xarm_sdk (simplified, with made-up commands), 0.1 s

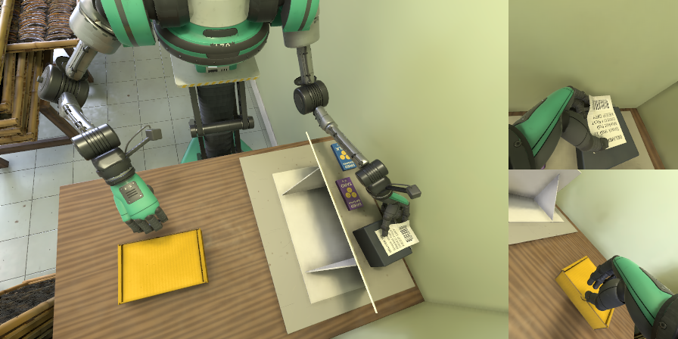R 470 -238 1005, 16 6 -99, 93 34 17, 10, tips 15 34 124, 21 59 125, 4 59 125, -12 60 122, -27 62 110. L 652 418 943, 77 -4 -64, 11 -98 19, 51, tips 15 -2 124, 15 -93 126, 6 -44 74, -10 -40 66, -21 -39 60. Base. Camera 643 -112 1606, -37 21 -91, 26 96 12
right.set_servo_cartesian([470.2, -237.9, 1004.6, 170.2, -0.4, 110.1])
right.set_gripper_position(92)
right.move_thumb(14.9, 33.9, 124.4)
right.move_index(20.9, 59.1, 125.0)
right.move_middle(4.2, 59.3, 125.3)
right.move_ring(-12.4, 60.2, 121.7)
right.move_little(-27.2, 62.1, 109.6)
left.set_servo_cartesian([652.3, 418.0, 943.0, 163.3, -48.1, 19.1])
left.set_gripper_position(455)
left.move_thumb(15.5, -2.1, 124.3)
left.move_index(15.5, -92.8, 126.4)
left.move_middle(6.1, -44.0, 74.1)
left.move_ring(-9.8, -39.7, 65.9)
left.move_little(-20.9, -38.9, 59.5)
base.move(0.0, 0.0, 0.0)

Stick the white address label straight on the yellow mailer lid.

right.set_servo_cartesian([470.2, -238.0, 1004.6, 170.2, -0.4, 110.1])
right.move_thumb(14.6, 33.6, 124.0)
right.move_middle(4.2, 59.5, 125.4)
right.move_ring(-12.4, 60.9, 121.8)
right.move_little(-27.3, 62.0, 109.7)
left.set_servo_cartesian([653.2, 419.2, 943.4, 165.9, -47.5, 16.7])
left.set_gripper_position(438)
left.move_thumb(15.5, -7.1, 124.3)
left.move_index(15.5, -94.8, 125.4)
left.move_middle(6.1, -44.2, 74.3)
left.move_ring(-9.9, -39.5, 65.9)
left.move_little(-20.5, -39.0, 59.7)
base.move(-0.1, 0.0, 0.0)
